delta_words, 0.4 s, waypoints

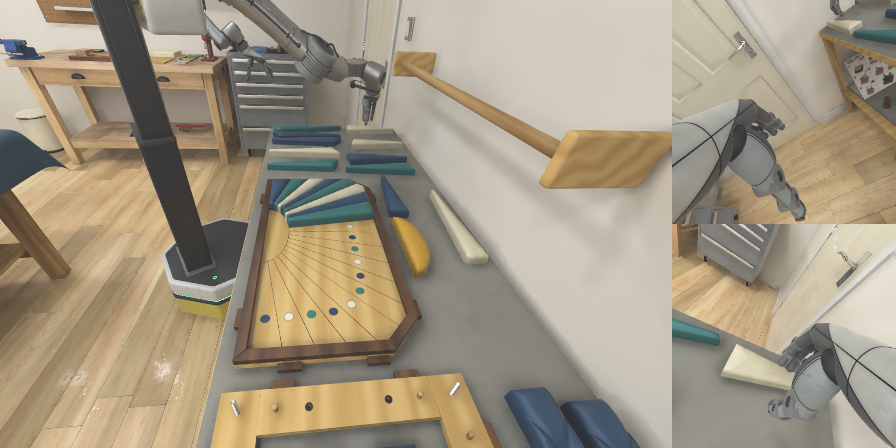R 158 403 1335, -1 100 -3, 12 3 99, 50, tips 13 18 134, 25 84 136, 7 84 135, -12 85 132. L -408 323 1708, 0 100 0, -98 0 -18, 104, tips 9 10 133, 25 -112 135, 6 -113 135, -11 -113 131. Base. Camera 1296, 3 61 79, 100 -5 0

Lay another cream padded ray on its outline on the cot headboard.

R right 6 up 1 away 35 tipaway 2 ccw 8 open 1t500500500i500500500 L right 0 tipaway 0 B500500500
